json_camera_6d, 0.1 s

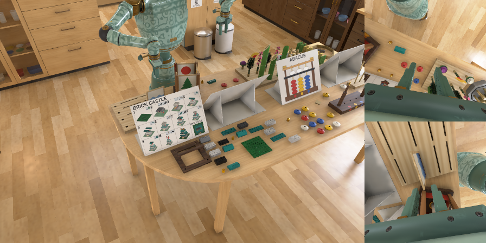R -164 -295 1705, 2 72 69, -42 -62 67, 28. L 294 -640 1936, 2 72 69, 80 -42 42, 40. Base. Camera 1209, -2 -72 -69
{"right": {"position": [-0.164, -0.295, 1.705], "rotation": [-0.909, 0.303, -0.287, -0.417, -0.619, 0.666], "gripper": 0.028}, "left": {"position": [0.294, -0.640, 1.936], "rotation": [-0.595, -0.547, 0.589, 0.804, -0.423, 0.419], "gripper": 0.040}, "base": [0.000, 0.000, 0.000]}

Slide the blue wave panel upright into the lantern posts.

{"right": {"position": [-0.191, -0.274, 1.693], "rotation": [-0.884, 0.338, -0.324, -0.467, -0.602, 0.648], "gripper": 0.028}, "left": {"position": [0.294, -0.640, 1.936], "rotation": [-0.595, -0.547, 0.589, 0.804, -0.423, 0.419], "gripper": 0.040}, "base": [0.000, 0.000, 0.000]}
